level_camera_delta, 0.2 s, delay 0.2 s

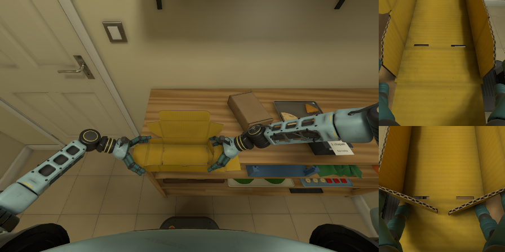R 96 611 280, -71 71 -1, 0 0 100, 112, tips 19 -72 127, 19 76 126, -19 55 133, -19 -55 134. L -193 610 280, 82 57 0, 0 0 -100, 112, tips 19 79 123, 19 -79 123, -19 -79 123, -19 78 123. Base. Head 0 54. Camera 1501, 0 81 58, 100 0 0

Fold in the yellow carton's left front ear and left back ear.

R499508499500498499500t500510504i500481508m500499500r500501500 L507498503500500500500t500495503i500504502m500504502r500496502 B500500500
